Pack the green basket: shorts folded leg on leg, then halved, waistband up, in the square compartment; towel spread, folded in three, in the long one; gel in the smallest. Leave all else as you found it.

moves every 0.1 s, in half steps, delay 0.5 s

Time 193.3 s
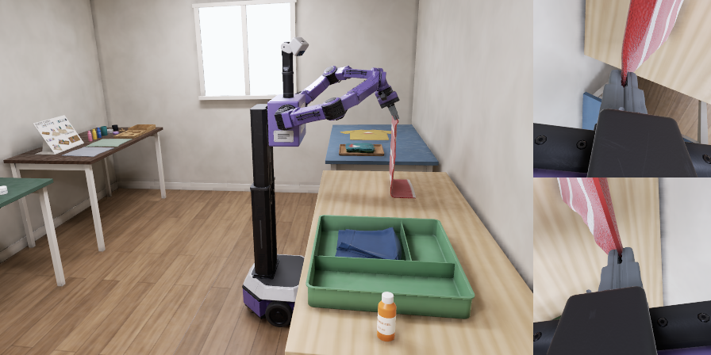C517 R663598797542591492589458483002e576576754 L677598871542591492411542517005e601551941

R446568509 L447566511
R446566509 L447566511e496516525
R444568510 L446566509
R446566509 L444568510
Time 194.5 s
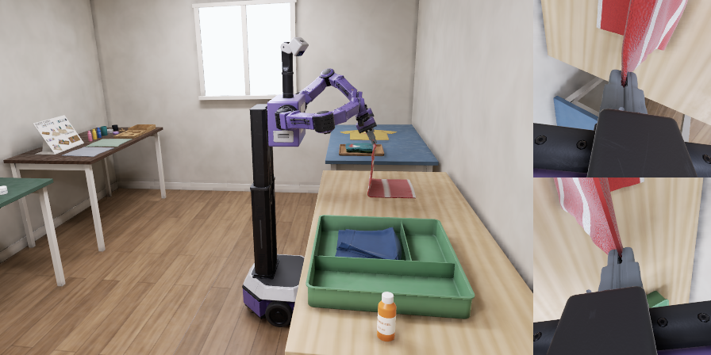C517 R637630802542590492589457483002e563588740 L652630876542590492411543517005e598556954

R447568508 L446566509
R446568509 L446566512
R446568509 L444566510
R446566509 L444566510
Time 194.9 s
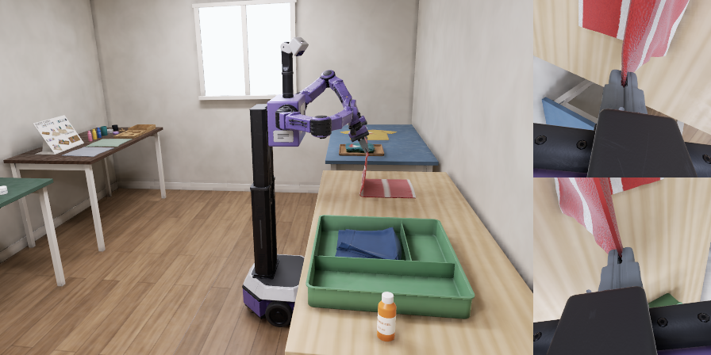C517 R627643804542590492589457483002e559593738 L642643878542590492411543517005e599558956

R447566511e486534497 L446566509e522532491
R447566511 L447568511
R447568511 L447568511
R446566509 L447568511
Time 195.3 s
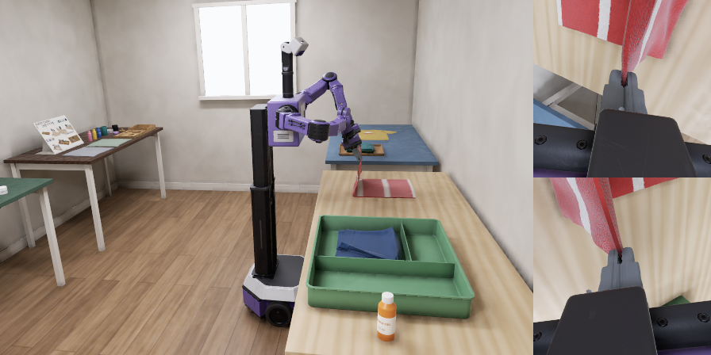C517 R618654805542590492589457483002e557597736 L633654880542590492411543517005e601561956

R446566509 L447566511
R446566509 L446566509
R446568509e487538504 L446566509e525556483
R447566511 L447564511
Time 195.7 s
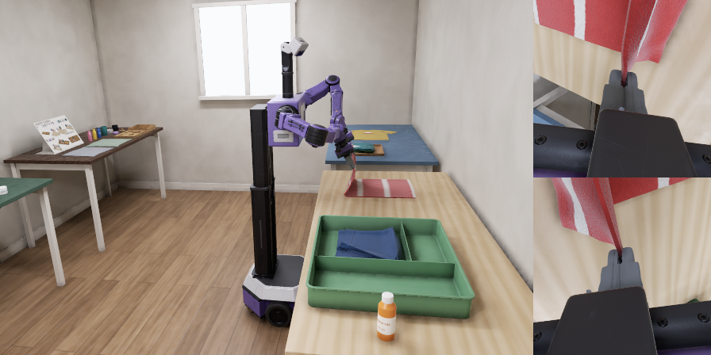C517 R610665807542591492589458483002e554602735 L624665881542590492411543517005e604566954

R456556508 L454556509
R466542507 L464544508
R479526503500500500500 L480526505
hold
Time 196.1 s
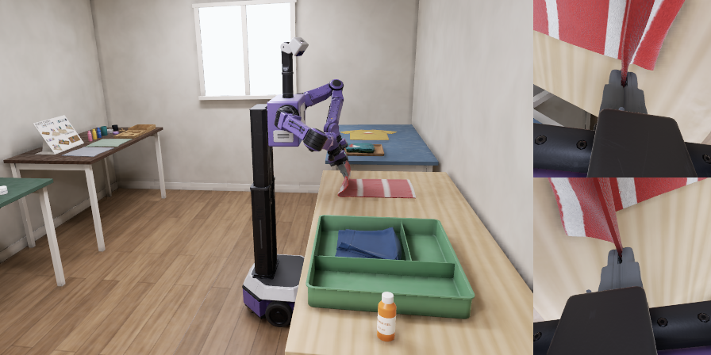C517 R601677809542590492589457483002e553607736 L615677883542590492411543517005e609573950

hold
hold
L500500500
hold
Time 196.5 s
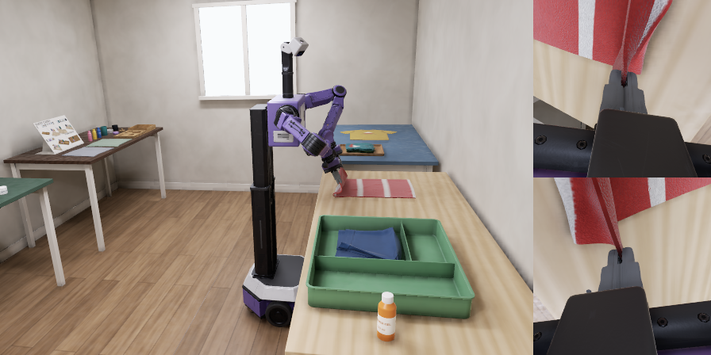C517 R594686810542591492589458483002e551613736 L608686885542590492411543517005e612582947

B496500500
B483500500
B467500500
B453500501
B449500501
B455500501
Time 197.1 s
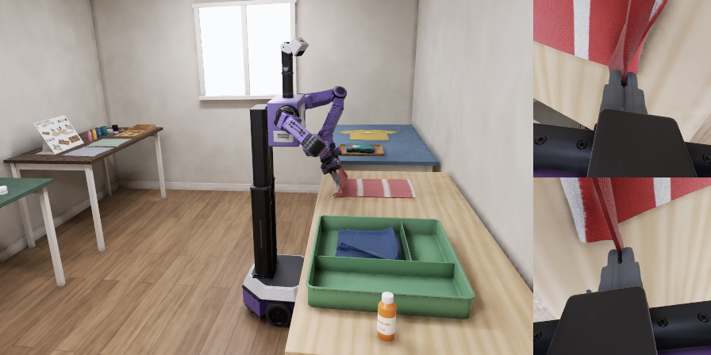C517 R593687811542590492589457483002e551614736 L607687885542591492411543517005e613583947

B469500501
hold
hold
hold
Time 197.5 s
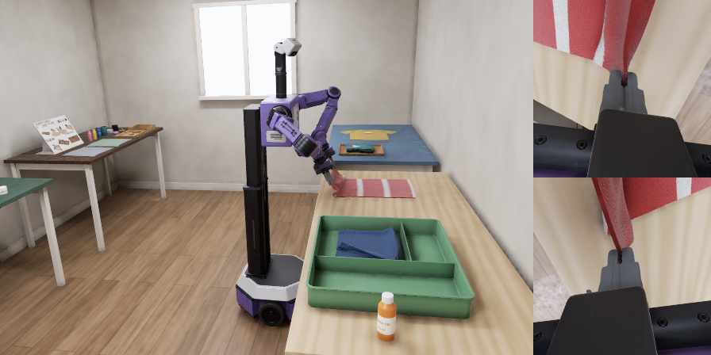C517 R580687813542591492589458483002e540614739 L594687887542591492411542518005e602583949

hold
hold
hold
hold
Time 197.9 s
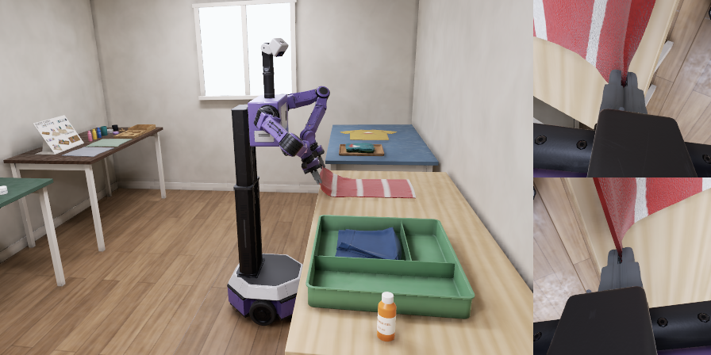C517 R568686816542590492589457483002e527614741 L582686890542590492411543517005e588583952

hold
hold
hold
hold
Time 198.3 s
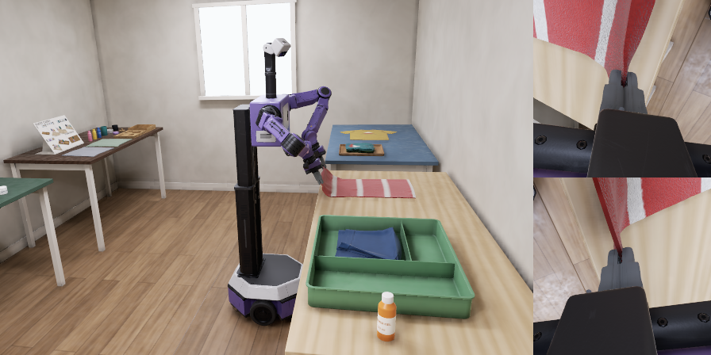C517 R569687815542590492589457483002e528614741 L583686890542590492411543517005e589583952

R497508503 L497508503
R497518506 L496518504
R493532510500500500500 L491532508499500499500
R488538511500500497500 L485540511
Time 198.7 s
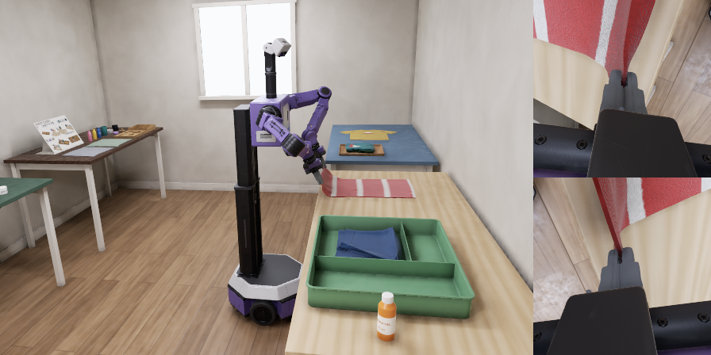C517 R570687815542591492589458483002e528614741 L584687889542591492411542517005e589583952

R484546512499500496500 L482546513499500496500
R481550512497500494500 L483550511499500496500
R483550511497500494500 L484550509499500493500
R484546506500500494500e497528511 L486548508
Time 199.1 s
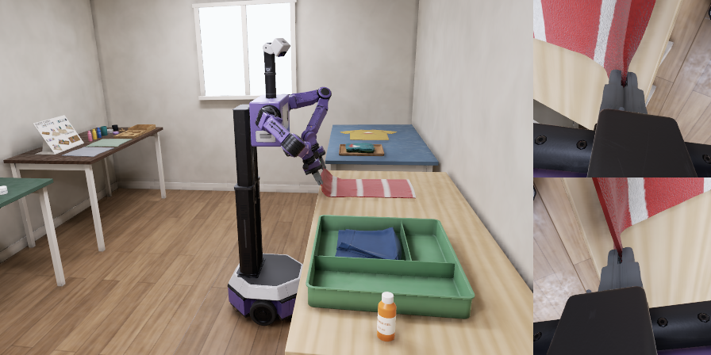C517 R569688816542590492589457483002e528614742 L583688890542590492411543517005e589584951

R488538505e494524508 L488540505499500496500
R490532504 L491530505
R494520503 L494518503
hold
